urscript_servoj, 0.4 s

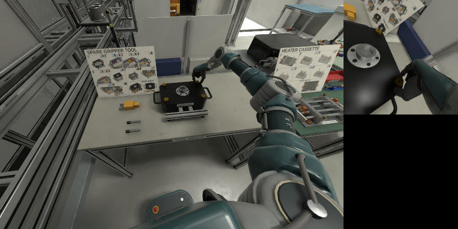R joints 76 51 -73 51 102 -59 -38, 689 -373 954, -1 2 -100, 86 51 1, 17, tips 15 23 124, 16 66 126, 6 44 73, -10 41 65, -21 40 59. Torso joints 708. Base. Head -17 52. Camera 126 -27 1422, 59 -18 -79, -29 -96 0
servoj([1.3330, 0.8840, -1.2797, 0.8940, 1.7820, -1.0238, -0.6604])
rq_move(210)
set_thumb([0.015, 0.023, 0.124])
set_index([0.016, 0.066, 0.126])
set_middle([0.006, 0.044, 0.073])
set_ring([-0.010, 0.041, 0.065])
set_little([-0.021, 0.040, 0.059])
set_torso([0.708])
set_base([0.000, 0.000, 0.0000])
set_head([-0.2947, 0.9083])

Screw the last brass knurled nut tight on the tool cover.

servoj([1.3315, 0.8822, -1.2798, 0.8918, 1.7814, -1.0224, -0.6609])
rq_move(237)
set_thumb([-0.002, 0.031, 0.124])
set_index([0.032, 0.060, 0.126])
set_base([0.000, 0.000, 0.0007])
